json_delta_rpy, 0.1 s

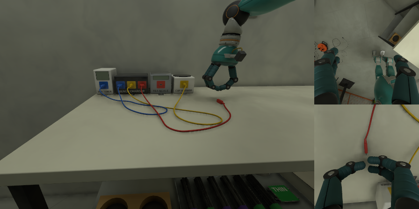R 432 -498 41, 4 8 -100, 44 89 8, 4, tips 0 -11 130, 12 10 130, -12 10 130. L 521 314 336, 0 0 -100, 0 -100 0, 126, tips 0 75 145, 12 -74 147, -12 -74 147. Base. Head -34 20. Camera 168 -53 154, 78 -53 -34, -56 -83 0

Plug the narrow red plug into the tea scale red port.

{"right": {"position": {"x": -3.9, "y": 1.5, "z": -4.0}, "rotation": {"roll": 1.5, "pitch": -0.4, "yaw": 0.0}}}
